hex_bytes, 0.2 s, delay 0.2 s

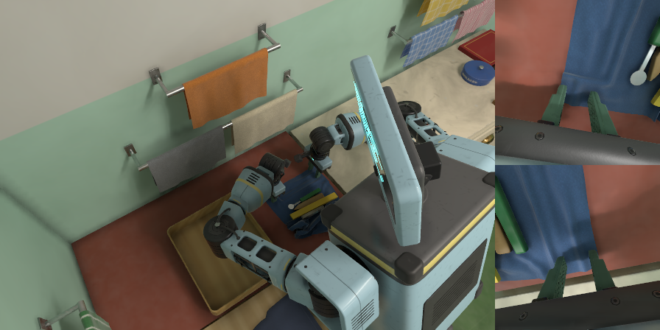R 233 1198 764, 0 100 0, -53 0 85, 34. L 54 1197 655, 1 100 0, 54 -1 -84, 33. Base. Camera 1220, -3 83 55, 100 3 0

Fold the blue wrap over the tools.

7F880980E800800800B138027FF81D7E97EE7E4B38800800800
